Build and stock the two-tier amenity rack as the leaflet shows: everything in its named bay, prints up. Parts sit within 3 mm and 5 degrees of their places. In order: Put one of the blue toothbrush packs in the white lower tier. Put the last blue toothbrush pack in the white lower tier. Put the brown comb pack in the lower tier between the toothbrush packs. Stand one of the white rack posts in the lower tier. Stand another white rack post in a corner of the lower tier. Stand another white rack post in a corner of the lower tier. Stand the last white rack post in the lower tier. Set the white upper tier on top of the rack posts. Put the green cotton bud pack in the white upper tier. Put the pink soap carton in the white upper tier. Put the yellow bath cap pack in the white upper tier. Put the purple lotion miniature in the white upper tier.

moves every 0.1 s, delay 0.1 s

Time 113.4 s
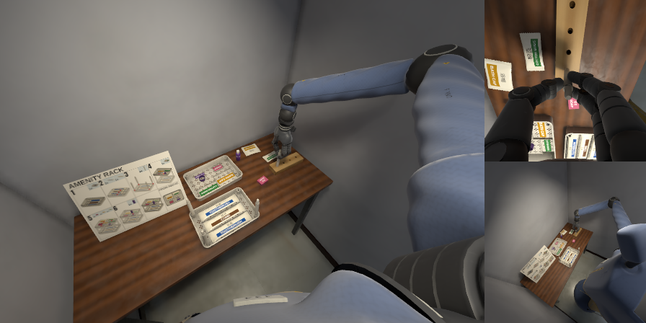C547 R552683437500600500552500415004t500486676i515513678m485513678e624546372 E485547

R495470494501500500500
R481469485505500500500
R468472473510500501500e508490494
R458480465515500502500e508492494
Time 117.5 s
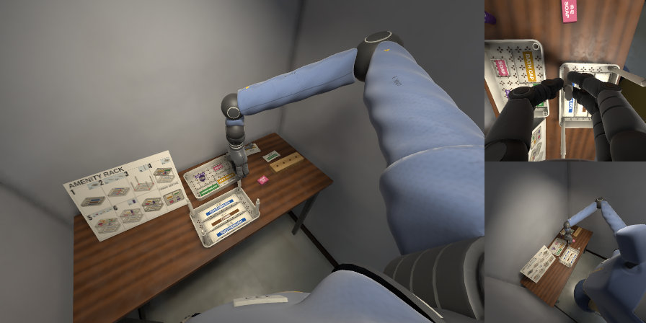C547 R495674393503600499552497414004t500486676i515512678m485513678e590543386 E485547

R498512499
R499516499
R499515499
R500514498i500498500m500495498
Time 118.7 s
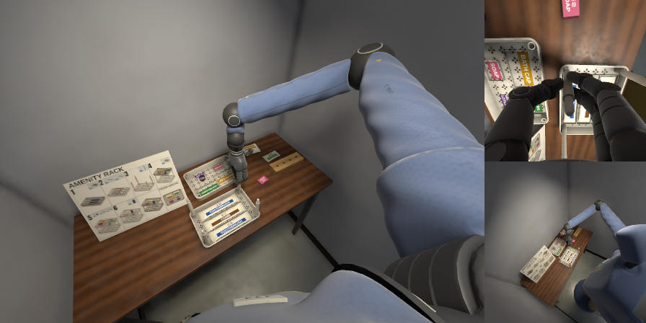C547 R495683393502600499551498414002t500487676i515511677m485512677e589549386 E485547

R499488499e501492500
R499489499
R499493499
R500498498
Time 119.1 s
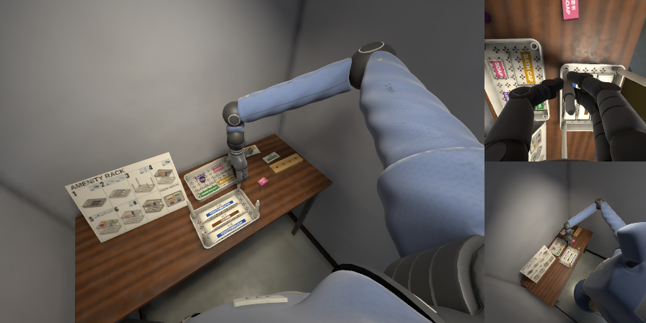C547 R495682393502600499551498414002t500487676i515512678m485512677e590549386 E485547

hold
hold
hold
hold
hold
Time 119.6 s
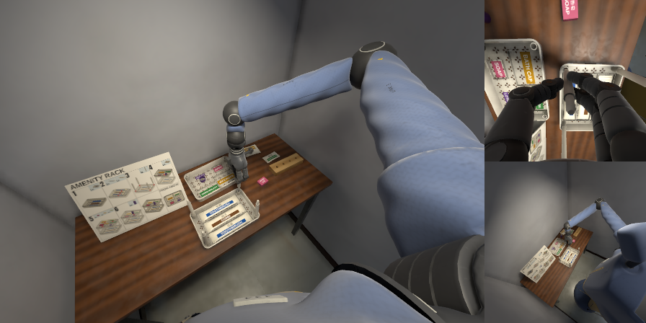C547 R495682393502600499551498414002t500487676i515512678m485512677e590548386 E485547

hold
R498505498
R498510498500500501500
R498514498
R499514498
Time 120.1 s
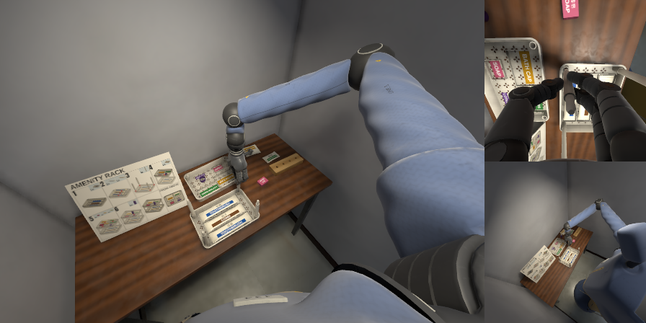C547 R495683393502600499551498414002t500487676i515512678m485512677e589550386 E485547

R499514498
R499513499
R499511499
R499509499
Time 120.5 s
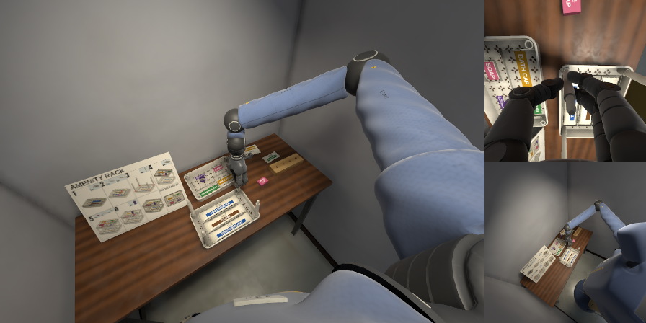C547 R495690393501600498551498414002t500487676i515512678m485512677e589554386 E485547

hold
hold
hold
hold
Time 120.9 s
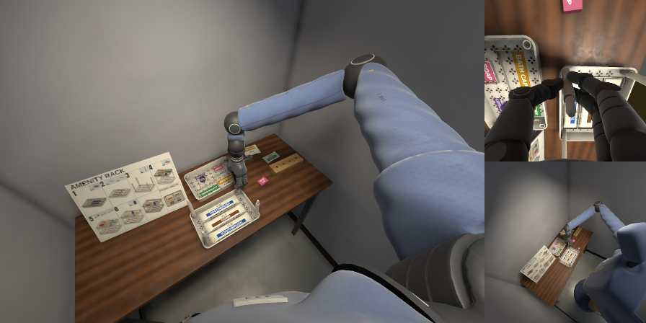C547 R495693393501600498551498414002t500487676i515512678m485512677e588556387 E485547

hold
Rt500504498m500498499
Rt500499499i500502500m500502500
Rt500494500i500506500m500506501
Rt500493501i500507501m500507501
Rt500494501i500507501m500507501
hold
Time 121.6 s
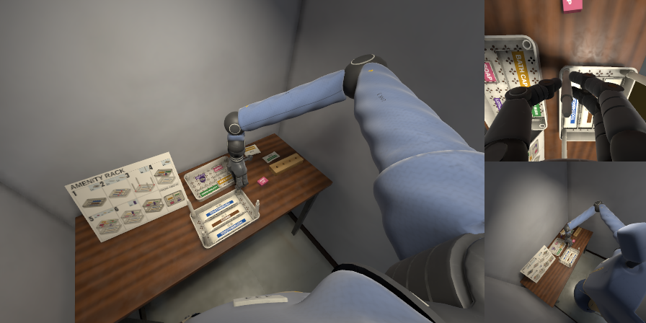C547 R495693393501600498551498414013t500482676i515517678m485517678e588556387 E485547

Ri500502500m500501500
hold
R499495498t500494500i500505500m500505500
R499487498
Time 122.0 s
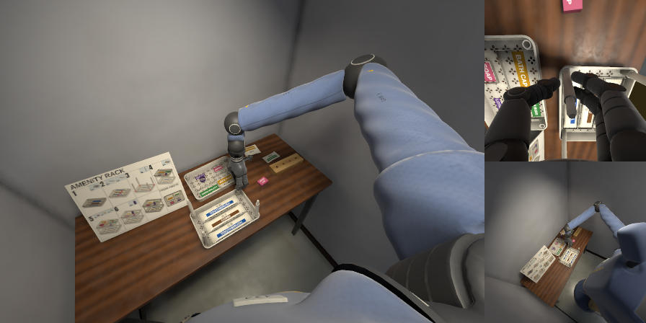C547 R495693393501600498551498414018t500479677i515520678m485520678e588556386 E485547

R500476499
R500466499
R500459499
R499455498e507473497
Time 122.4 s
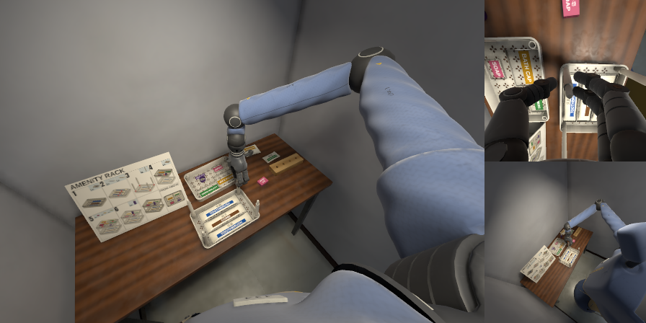C547 R495685393501600499551498414028t500474677i515524678m485524678e591551386 E485547

R495457501502506501500e506476497
R489463505507518504500e509484496
R485475508510527506500
R482488510510530508500
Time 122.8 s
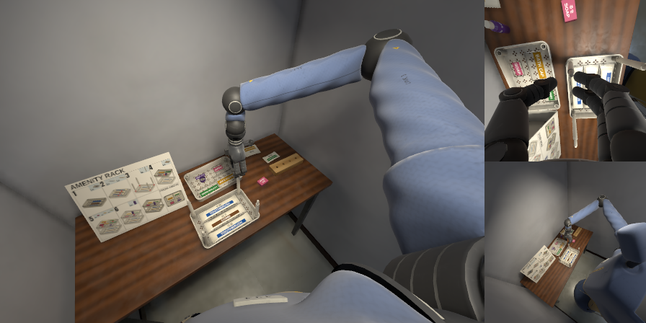C547 R492666395497600506536506407028t500474677i515524678m485525678e594541385 E485547

R481495511508526508500
R484500509506519506500
R489501505504511503500
hold
